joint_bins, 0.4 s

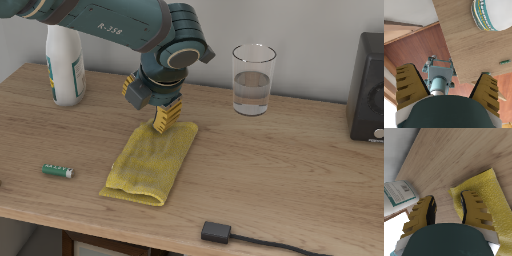R joints 30 63 14 54 2 58 -29, 695 -336 850, 18 50 -85, 9 -86 -50, 47. L joints -27 43 -2 93 -20 55 38, 547 -27 1000, 0 0 -100, 0 -100 0, 87. Torso joints 98. Camera 198 -884 1292, 62 56 -55, 67 -74 1

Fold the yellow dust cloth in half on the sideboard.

122 91 117 172 115 112 133 187 128 128 128 128 128 128 128 254 128
